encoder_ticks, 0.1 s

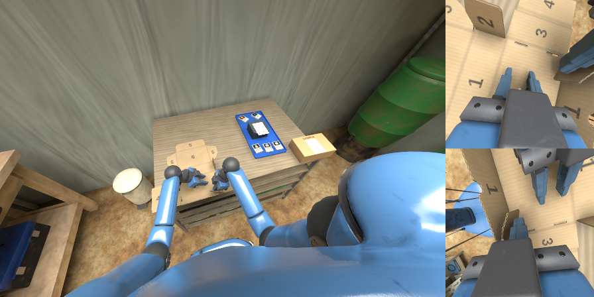R joints -10 -1 110 19 -102 -70, 423 -81 843, 3 33 -94, 100 -9 0, 0. L joints -16 10 86 34 -82 -68, 500 -32 821, 7 -59 -80, -99 -11 -1, 34. Torso joints 687. Base. Head -17 52. Camera 100 -21 1607, 59 -18 -79, -29 -96 0
1935,2032,3296,2269,886,1256,0,1866,2166,3026,2432,1117,1273,34,687,0,0,2048,1853,2639

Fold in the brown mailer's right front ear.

1910,2017,3300,2269,894,1245,0,1861,2166,3009,2428,1125,1269,36,687,0,0,2048,1854,2639
